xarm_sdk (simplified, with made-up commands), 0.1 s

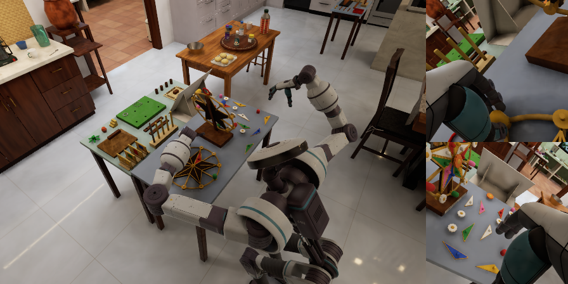R 442 -626 1090, 0 0 -100, 100 0 0, 119, tips 21 -13 152, 34 127 154, 9 130 154. L 839 -122 837, 5 -1 -100, -91 42 -5, 18, tips 22 -37 153, 33 -75 155, 9 -75 154. Base. Camera -61 690 2085, 44 -54 -71, -79 -62 -2
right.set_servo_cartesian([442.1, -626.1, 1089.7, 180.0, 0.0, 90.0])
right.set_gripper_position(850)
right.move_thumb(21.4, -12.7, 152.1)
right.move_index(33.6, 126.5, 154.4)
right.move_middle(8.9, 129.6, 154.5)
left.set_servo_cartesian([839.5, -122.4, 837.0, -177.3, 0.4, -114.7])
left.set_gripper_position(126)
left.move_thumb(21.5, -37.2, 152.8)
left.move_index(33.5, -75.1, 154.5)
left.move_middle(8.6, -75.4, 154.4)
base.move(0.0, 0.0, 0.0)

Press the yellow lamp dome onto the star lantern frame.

right.set_servo_cartesian([442.2, -626.2, 1089.6, 180.0, 0.0, 90.0])
right.set_gripper_position(750)
right.move_thumb(21.4, -4.6, 153.1)
right.move_index(33.6, 116.9, 154.4)
right.move_middle(8.9, 120.4, 154.5)
left.set_servo_cartesian([839.6, -122.4, 836.9, -177.1, 0.5, -114.7])
left.set_gripper_position(128)
left.move_thumb(21.5, -36.3, 152.8)
left.move_index(33.5, -76.0, 154.5)
left.move_middle(8.0, -76.0, 154.4)
base.move(0.0, 0.1, 0.0)
